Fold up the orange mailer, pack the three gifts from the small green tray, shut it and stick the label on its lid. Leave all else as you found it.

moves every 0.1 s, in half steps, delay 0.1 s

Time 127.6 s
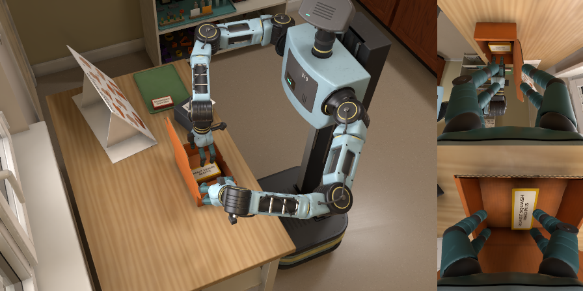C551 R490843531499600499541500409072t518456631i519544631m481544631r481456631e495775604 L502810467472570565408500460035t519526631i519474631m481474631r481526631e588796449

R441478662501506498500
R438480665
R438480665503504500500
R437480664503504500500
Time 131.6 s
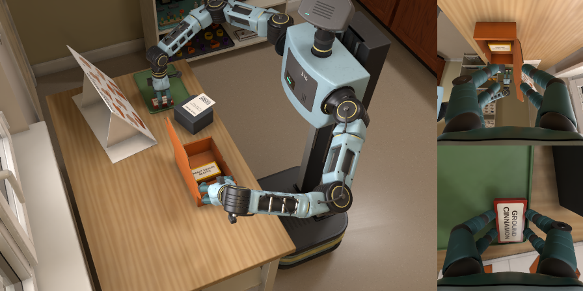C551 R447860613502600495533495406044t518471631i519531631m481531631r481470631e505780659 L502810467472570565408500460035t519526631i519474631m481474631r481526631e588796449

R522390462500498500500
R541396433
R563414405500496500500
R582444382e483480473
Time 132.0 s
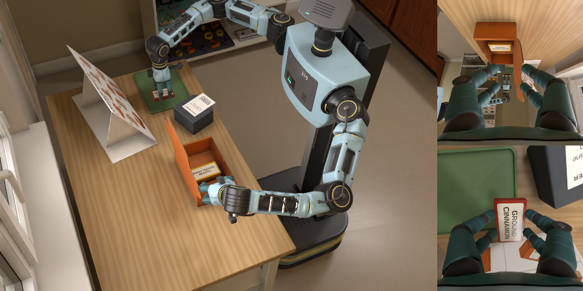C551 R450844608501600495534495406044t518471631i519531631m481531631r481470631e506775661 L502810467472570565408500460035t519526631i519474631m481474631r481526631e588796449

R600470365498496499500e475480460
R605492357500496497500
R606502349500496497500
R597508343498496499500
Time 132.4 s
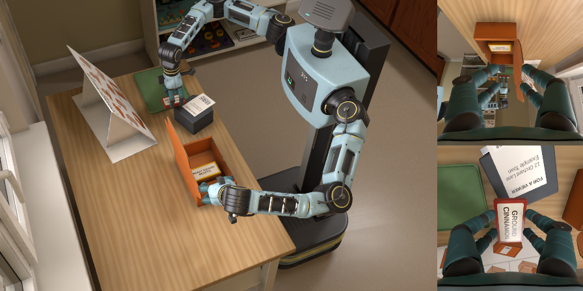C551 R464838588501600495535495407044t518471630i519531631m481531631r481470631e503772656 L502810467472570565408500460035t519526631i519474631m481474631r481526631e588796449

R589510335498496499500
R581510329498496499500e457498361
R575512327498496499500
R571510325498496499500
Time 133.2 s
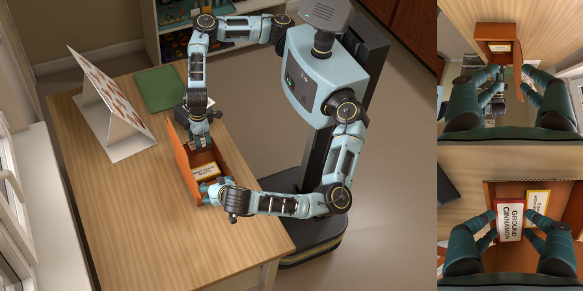C551 R489841535502600496539496408044t518471630i519531631m481531631r481470631e494773613 L502810467472570565408500460035t519526631i519474631m481474631r481526631e588796449

R529504439
hold
hold
hold
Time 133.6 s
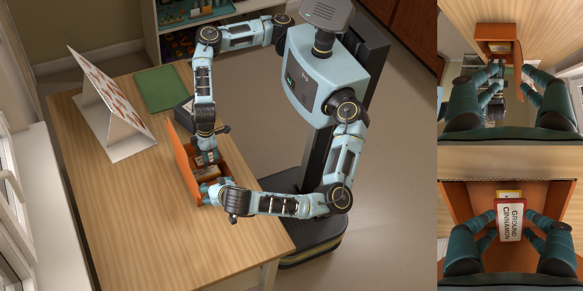C551 R495842521502600496540496408044t518471630i519531631m481531631r481470631e496774600 L502810467472570565408500460035t519526631i519474631m481474631r481526631e588796449

hold
R497520500
R494542498500498500500
R491566499
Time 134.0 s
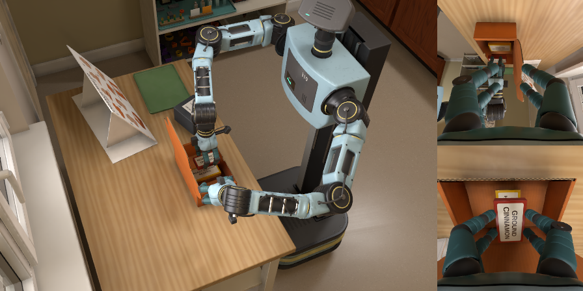C551 R495842521502600495540495409044t518471630i519531631m481531631r481470631e496775599 L502810467472570565408500460035t519526631i519474631m481474631r481526631e588796449

R490574500500496500500
R494564501
R498544503
R500522503
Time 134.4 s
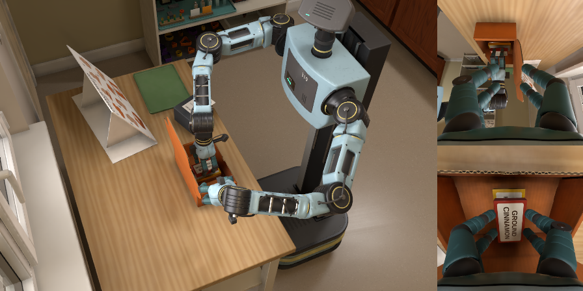C551 R493853520502600496542495409044t518471630i519531631m481531631r481470631e497781598 L502810467472570565408500460035t519526631i519474631m481474631r481526631e588796449

hold
hold
hold
hold
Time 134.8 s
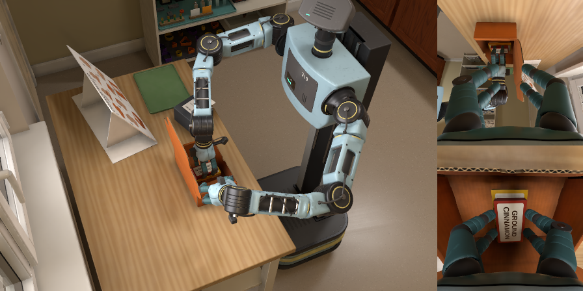C551 R493856520502600495542495409044t518471630i519531631m481531631r481470631e497782597 L502810467472570565408500460035t519526631i519474631m481474631r481526631e588796449

Rt500505500i500493499m500493499r500507499 Lt500498500i500503500m500503500r500497500
R500498503t500500501i500501500m500501500r500501500 Lt500491498i500513497m500514497r500487497
R502484504t500498500i500502500m500502500r500498500 Lt500498499i500504499m500504499r500497499
R503464507498498499500t500496500i500504500m500504500r500496500e496478509 Lt500490498i500515496m500515496r500486496
R500430520493490500500t500494499i500504500m500504500r500494500e487460532 Lt500502501i500498501m500498501r500502501
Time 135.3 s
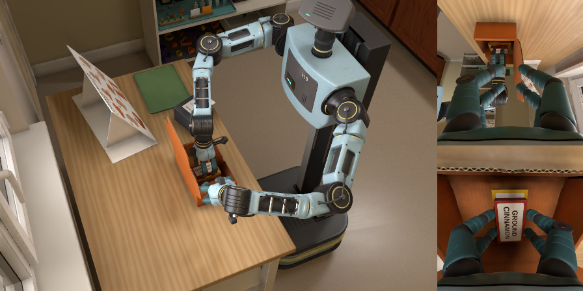C551 R493855520502600496542495409049t518469631i519533631m481533631r481469631e497782597 L502810467472570565408500460023t519521630i519482630m481482630r481519630e588796449

R494404540488476499500t500495500 Lt500496499i500507498m500507498r500493498
R483394572477454498500i500502500m500502500 Lt500503501i500493502m500493502r500506502
R469396601466434496500 L500494507497500498500t500502501r500505502
R457404622458420497500 L486482520486500492500
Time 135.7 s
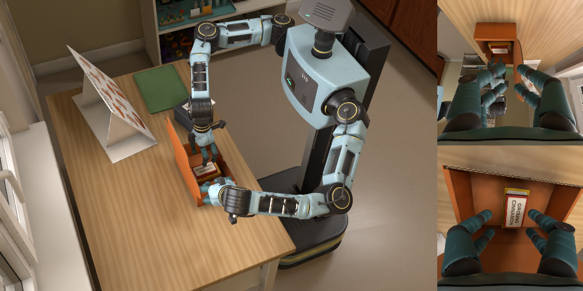C551 R492841527504599488555488418057t518463631i519537631m481536631r481464631e495775607 L502810467472570565408500460019t519519630i519484630m481484630r481517629e588796449

R445410628454412499500 L470464538472500485500
R430418622450410504500e522512651 L449440564453502473500
R412426612449410510500e527514620 L431422586435502463500
R398436597445412515500e525518585 L421408601423502460500e343352592
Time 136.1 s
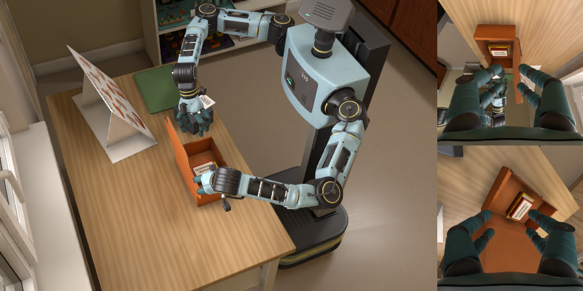C551 R483826545515593467586471458057t518463631i519537631m481537631r481463631e495775635 L497804473480582553408503461025t519521631i519479631m481480631r481520631e580792451

R391446580443416518500e516522546 L416408607419502459500e348326630
R393462546439418523500e502528501 L421424611427500465500e371334659
R401480511440424526500e488532462 L429450609441498472500e392374681
R418498481445436525500e481534434 L444480598462498485500
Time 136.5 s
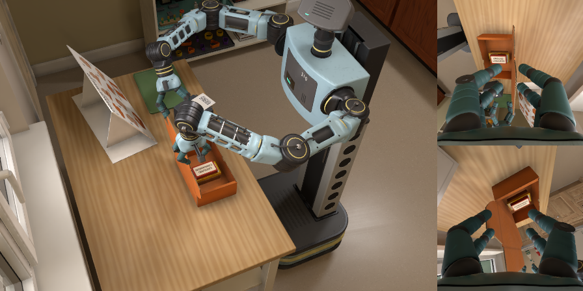C551 R465818557528581449596475511057t518463631i519537631m481537631r481463631e498778646 L483792489502599516409508460025t519521631i519479631m481480631r481520631e556768469

R438506466455452522500e481530430 L460504580
R465508470471470516500e485520445 L478512551
Re492510470
R499502492
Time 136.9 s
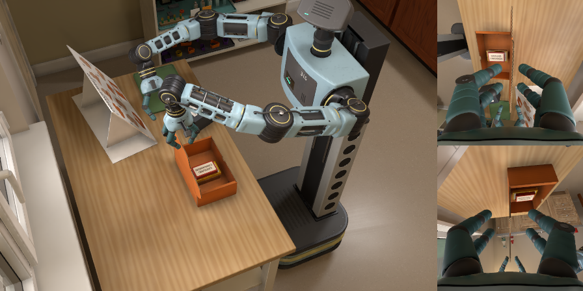C551 R455818552535571438591491541057t518463631i519537631m481537631r481463631e495783636 L476792501507600503409508458025t519521631i519479631m481480631r481521631e546759489

R504500498499500502500
hold
hold
hold
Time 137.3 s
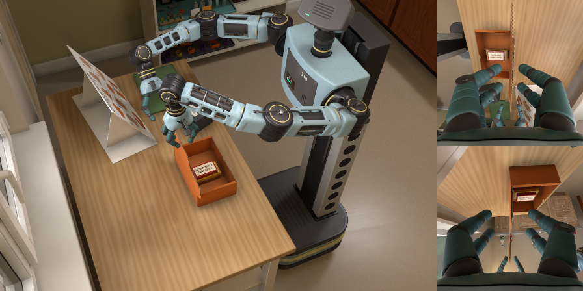C551 R455818552535570438591492542057t518463631i519537631m481537631r481463631e495783635 L476792502507600503409507458025t519521631i519479631m481480631r481521631e545759491

R502498497
R503498495 L507500497
R505498493
hold
R504498498
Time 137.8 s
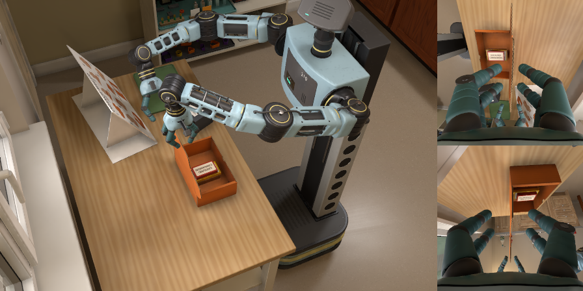C551 R455818552535570438591492542057t518463631i519537631m481537631r481463631e495783635 L476792501507600503409507458025t519521631i519479631m481480631r481521631e545759490

L506500499
hold
hold
R506502495t500505500i500495500m500495500r500505500 L507506500t500496500i500504500m500504500r500495500
R510508493499502502500 L507514500
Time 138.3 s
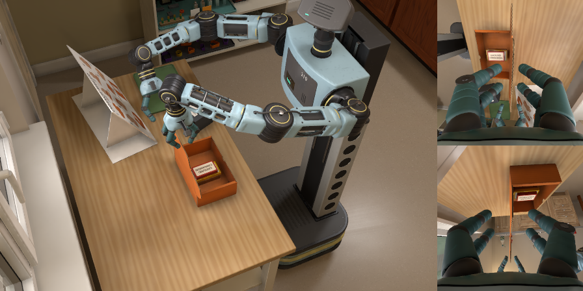C551 R455818551535570438591492542057t518463631i519537631m481537631r481463631e495783635 L476792501507600503409508458025t519521631i519479631m481480631r481520631e545760490

R515516486499504502500t500505500i500495500m500495500r500505500 L506526502501502498500t500496500i500504500m500505500r500495500
R520522482500506503500t500505500i500495500m500495500r500505500 L507534500t500496500i500504500m500504500r500495500
R521524481500508503500t500505500i500495500m500495500r500505500 L508538503t500496500i500504500m500504500r500495500
R522526479499508504500t500505500i500495500m500495500r500505500 L508538503500502500500t500496500i500504500m500504500r500495500
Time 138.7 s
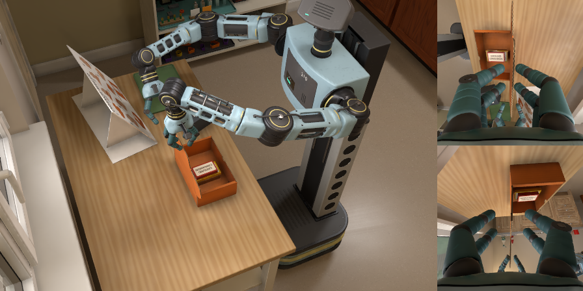C551 R457821549533570437592493540045t518470631i519531631m481531631r481469631e495785636 L476796502508600503409508459015t519515631i519484631m481485631r481514631e545762488

R520522482t500505500i500495500m500495500r500505500 L508530503t500496500i500504500m500504500r500495500
R516516484499504502500t500505500i500495500m500495500r500505500 L509522501499502504500t500496500i500504500m500504500r500495500
R511510491499504502500t500505500i500495500m500495500r500505500 L513512502494502515500t500496500i500504500m500504500r500495500
Rt500505500i500495500m500495500r500505500 L520506507488500531500t500495500i500504500m500504500r500495500
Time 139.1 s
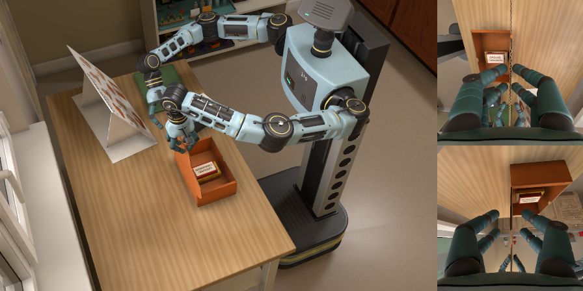C551 R459825546529571436593495537033t518476631i519525631m481525631r481475631e496786638 L477801502507600503409507460005t519510631i519489631m481489631r481509631e546765485

Rt500505500i500495500m500495500r500505500 L532504511478500551500t500495500i500504500m500504500r500496500
R506498499500500500500t500505500i500495500m500495500r500505500 L542506513471500568500t500496500i500502500m500499500r500500499e567510396
Rt500505500i500495500m500495500r500505500 L547510517467500580500t500495497i500508496m500509496r500490495e577510400
Rt500505500i500495500m500495500r500505500 L549518518465502583500t500490494i500516492m500518491r500481490
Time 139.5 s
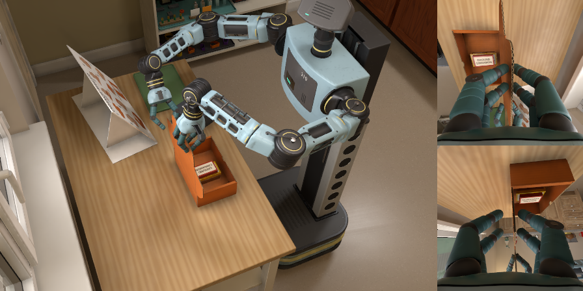C551 R460825546529570435593495536021t518482631i519519631m481519631r481481631e496787638 L480802503478597489411476461000t519507632i519491631m481490631r481508632e554767471

Rt500505500i500495500m500495500r500505500 L549524518467502584500t500486491i500522487m500524486r500475485
Rt500505500i500495500m500500499r500505500 L544532517467502584500i500520489m500522488
Rt500505500i500495500m500500499r500505500 L538538515467502584500m500520489
Rt500505500i500495500r500505500 L532546513464502585500i500518491m500518490r500475486
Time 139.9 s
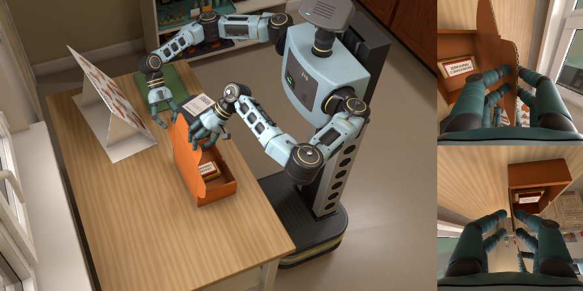C551 R460825546529570435593495536009t518489631i519514631m481518632r481486631e496787638 L487804506437572471434431471000t519508630i519494629m481494629r481508631e564769460

Rt500505500i500495500r500505500 L525552510465502583500i500518490m500519489
Rt500505500i500495500r500505500 L521554508466502582500
R500500497t500502500i500495500r500505500 L515546506472502571500
Rt500503498i500496498m500497499r500504498 L514536505478502558500
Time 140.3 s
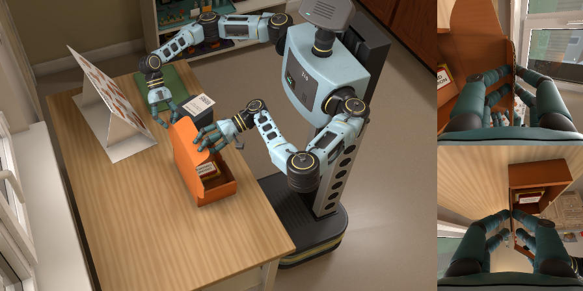C551 R460825546529570435593495536000t518493631i519510632m481518631r481492631e496787638 L490810508412529461473404489000t519508630i519495629m481495629r481508631e565777459

Rt500508496i500487493m500488496r500511494 L509522504486500537500
Rt500514492i500479488m500479491r500518489 L506512502492500519500
Rt500515492i500476487m500480491r500518489 Lt500485493i500519489m500521488r500476486
Ri500477487r500515491
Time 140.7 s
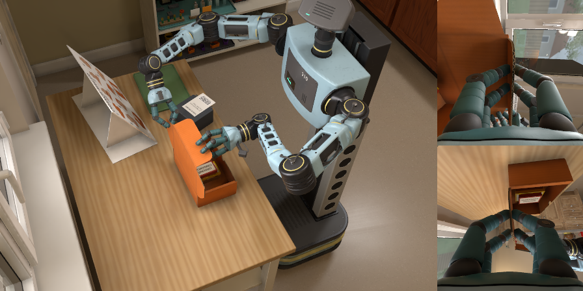C551 R460825546529571435593495536000t518495630i519508631m481513629r481499628e496787638 L492813508408507460493400497000t519508630i519495629m481494630r481507631e562783461

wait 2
L500506500t500493497i500510495m500511494r500487494
L502512501t500500499i500499500m500500499r500499500
L504518501t500502500i500498500m500498500r500502500
L504524501t500503500i500496500m500496500r500504500
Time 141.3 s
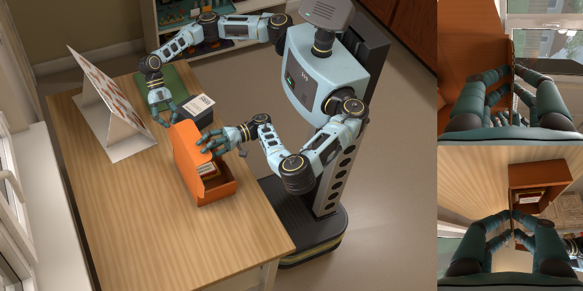C551 R460825546529571435593495536000t518495630i519508631m481512629r481499628e496787638 L492813508408507460494400497000t519509630i519494629m481494630r481509632e562783462

L504528501t500509500i500489501m500488501r500511499e494510508
L503534500500500497500t500513500i500486502m500486501r500514498e494510508
L500536500501500496500t500512499m500488501r500512497
L498538499502500494500t500508499i500492501r500507497
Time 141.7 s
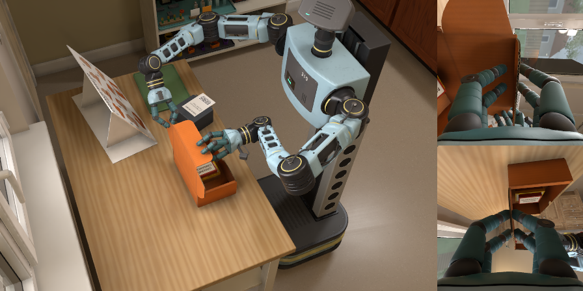C551 R460825546529571435593495536000t518495630i519508631m481512629r481499628e496787638 L492817509408507461493400497020t519521631i519485630m481484630r481521632e562785462

L495540497504500491500
L493538495504500488500t500495499i500507498m500507498r500492498
L492532494504500488500t500486498i500517495m500517495r500480497
L493524495504498488500t500480496i500524490m500524490r500472493
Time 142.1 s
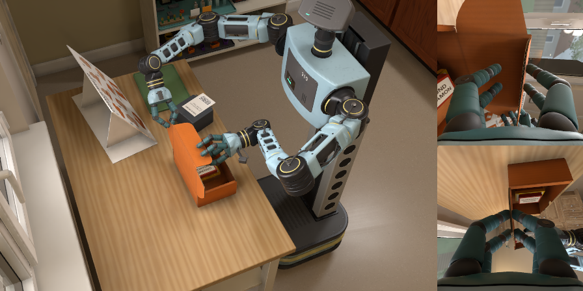C551 R460825546529571435593495536000t518495630i519508631m481512629r481498628e496787638 L492823509409512461489401495036t519531630i519479631m481479631r481531630e562787463

L507508497504498488500t500485497i500516494m500516494r500479495
L522490501504500488500t500494499i500504499m500504499r500492498
L539472504504500484500t500494499i500503500m500504499r500491498
L552452503508502479500t500497500i500499501m500500501r500496500
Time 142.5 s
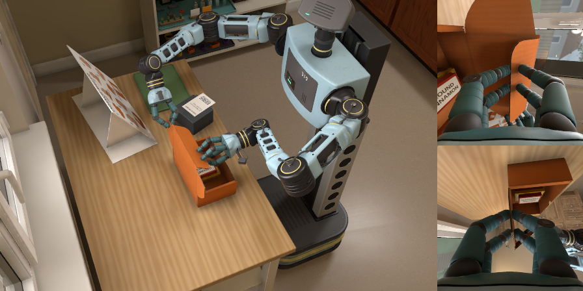C551 R460825546529570435593495536000t518495630i519508631m481512629r481498628e496787638 L493825509410518461484402492009t519520629i519495626m481494627r481518629e562787462

L550424499514506463500t500499501i500499502m500499502r500499501
L540400492520512448500i500497502m500496502r500500501
L519388470533520437500t500501501i500497502m500496502r500500501
L504388444548526433500t500503501i500487502m500487502r500504501
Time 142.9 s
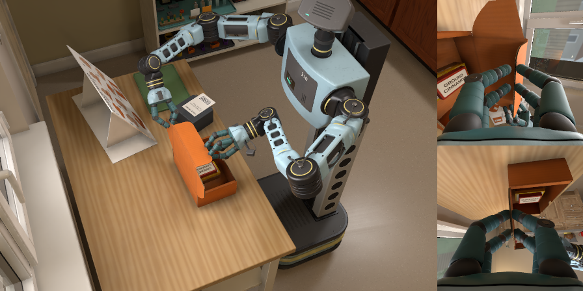C551 R460825546529570435593495536000t518495630i519508631m481512629r481498628e496787638 L500816509413537466466407486007t519517630i519494628m481493628r481515629e568780456

L489406406568528443500t500506501i500484503m500485503r500508502
L477426378584528452500
L470464363593526456500m500493501
L466500365595526457500
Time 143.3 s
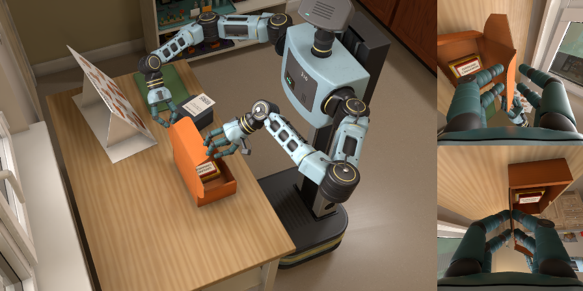C551 R460825546529570435593495536000t518495630i519508631m481512629r481498628e496787638 L500803497430571494434432468026t519522631i519480631m481480631r481521631e591771446

L467548381590526454500
L471582400584528452500
L478590425570526454500
L486580448556522464500
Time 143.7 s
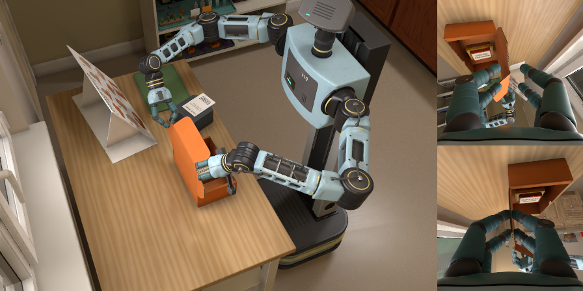C551 R460825546529571435593495536000t518495630i519508631m481512629r481498628e496787638 L495808478454578542415474454030t519523631i519477631m481477631r481522631e596776444

L492550470534514477500
hold
hold
L502500501500500500500
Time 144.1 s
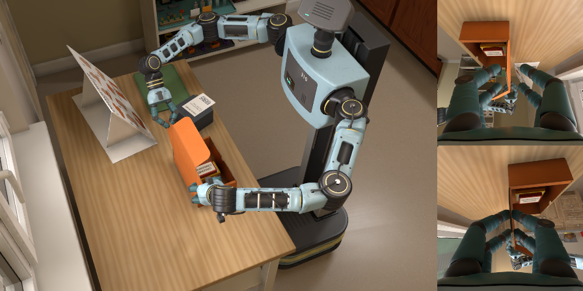C551 R460825546529571435593495536000t518495630i519508631m481512629r481498628e496787638 L493818471472571565408500460030t519523631i519477631m481477631r481522631e585782447

hold
hold
hold
L503498502
Rt500513493m500484492r500514492 Lt500496500i500505500m500505500r500495500
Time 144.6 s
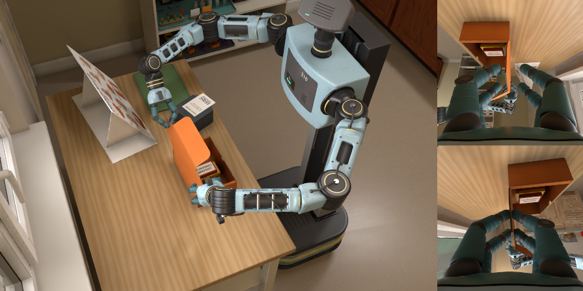C551 R460825546529571435593495536000t518495630i519508631m481512629r481498628e496787638 L493818471472571565408500460030t519523631i519477631m481477631r481522631e585782448

Rt500512494i500478488r500513493 L504502508499498502500
Ri500479488m500485493r500512493 L503510512499496502500t500496500i500505500m500505500r500494500
Rm500486493 L505518521499492504500t500496500i500505500m500505500r500494500e512498494
Rt500511495i500480489m500486494 L505524528499490504500t500496500i500505500m500505500r500495500e519502494
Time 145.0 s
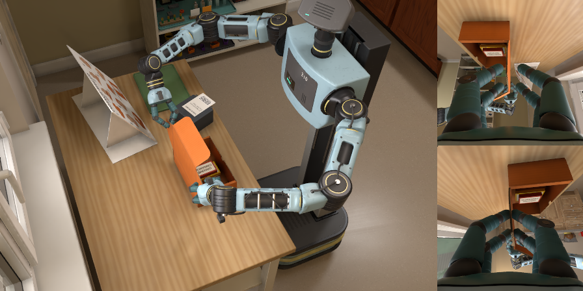C551 R460825546529571435593495536000t518495630i519508631m481512629r481498628e496787638 L493819473471571564409499459021t519519631i519482631m481482631r481517631e586782447

Rm500487494r500512494 L505526531498488506500t500496500i500505500m500505500r500494500
L504526532498488506500t500496500i500505500m500505500r500494500
L504522525499490504500t500496500i500505500m500505500r500494500
L503516520499492502500t500496500i500505500m500505500r500494500
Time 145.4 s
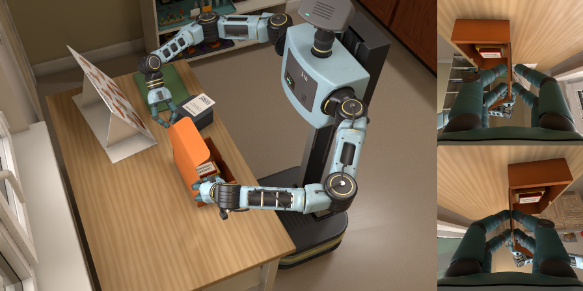C551 R460825546529571435593495536000t518495630i519508631m481512629r481498629e496787638 L494823477465570562412496453010t519514631i519488631m481488631r481511631e589783446

R504498501499504502500 L505510513499492502500t500496500i500505500m500505500r500499500
R509498501500510503500 L506504509500488500500t500496500i500505500m500505500r500501499
R516500504498528506500 L510502510500472500500t500496500i500505500m500505500
R528500505499546509500 L515500513502456497500t499500500i500502499m500501499r500496499
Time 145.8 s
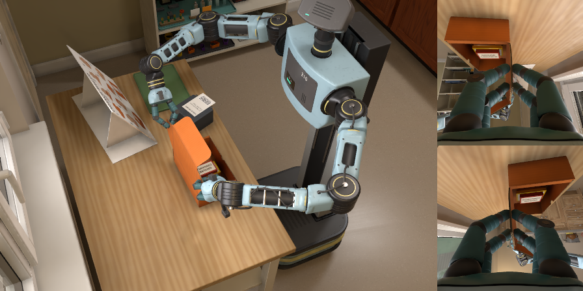C551 R460825546526571434594496533000t518494630i519508631m481512629r481498629e497787639 L494825479461570559414496448001t519510631i519493632m481493631r481510631e592783446

R538500505499562509500e531480581 L520500517502440497500t500495497i500508496m500508496r500489496
R543500501497572508500 L521498522505430496500t500490495i500514492m500515492r500483493
R542498496498576503500 L519498526505424496500t500486494i500517491m500520490r500481491
R540498492498578499500 L515496530505420496500t500487494i500515492m500519490r500483491
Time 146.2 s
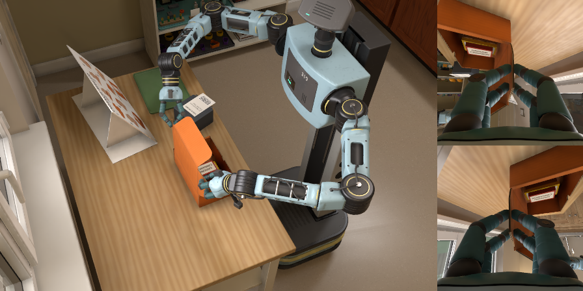C551 R464825547499571430600501499000t518494631i519508630m481511629r481497629e501784651 L496825481445571544436498423000t519510631i519496630m481493631r481507631e601782444

R538498485501578496500i500481490m500489495r500512493 L510496534503420495500
R534498480501578496500 L506496536503420495500r500483491
R530498475502580497500 L500496537502420497500r500482491e459494502
R528498471501580498500 L499496536501420498500
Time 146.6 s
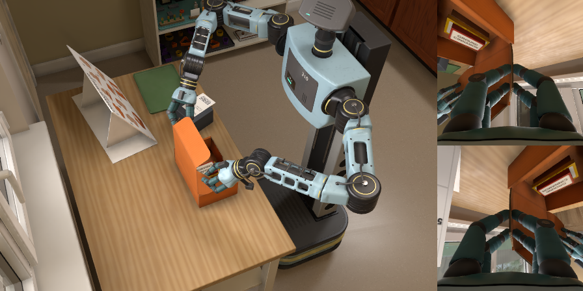C551 R469825546471572438590499457000t519494631i519508630m481510628r481496629e503781655 L498825485434573518475501403000t519509630i519496630m481494630r481508631e604780443

R528500471499580502500m500491497 L498498538498420503500
R530502472495580507500 L498500538497420508500
R535506476491576516500 L504506540496424516500m500516491r500480490
R538512481487570525500 L511512540491430526500
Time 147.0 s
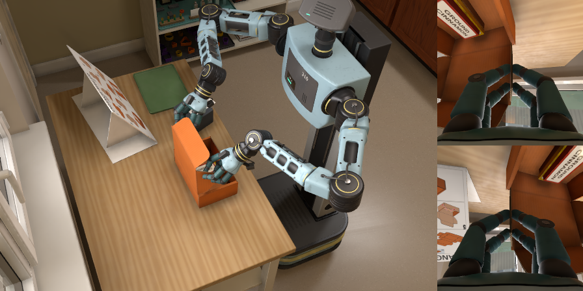C551 R473825543446572456563499422000t519494631i519508630m481509629r481495629e498783645 L498825490432572487519500402000t519509630i519495630m481495630r481508631e593781445

R545524493478552538500m500492496r500516492 L523522536486448540500
R549534503472536549500e499554443 L534532534482464553500
R551546512469518561500e509562460 L542544530476480564500
R551556515468508568500e513566465 L546554528470492569500
